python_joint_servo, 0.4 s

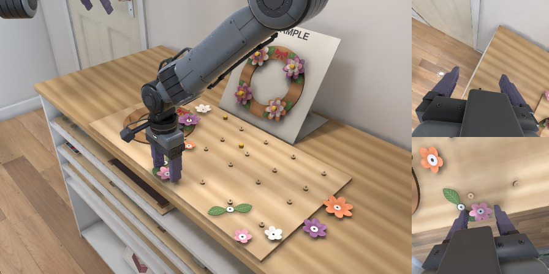R joints -13 58 -77 110 4 -52 101, 25 -255 30, 0 0 -100, -35 -94 0, 62. L joints 5 2 30 99 -53 -75 24, 508 380 222, 45 0 -89, 0 -100 0, 94. Torso joints 786. Base. Camera -539 -684 612, 72 40 -57, 49 -87 0
right.servo_j([-0.235, 1.010, -1.344, 1.928, 0.065, -0.901, 1.762])
right.gripper.move(0.062)
left.servo_j([0.093, 0.030, 0.516, 1.728, -0.920, -1.310, 0.427])
left.gripper.move(0.094)
torso.move(0.786)
base.move(0.000, 0.000, 0.000)

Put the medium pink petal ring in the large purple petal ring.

right.servo_j([-0.235, 1.006, -1.344, 1.919, 0.065, -0.898, 1.761])
right.gripper.move(0.051)
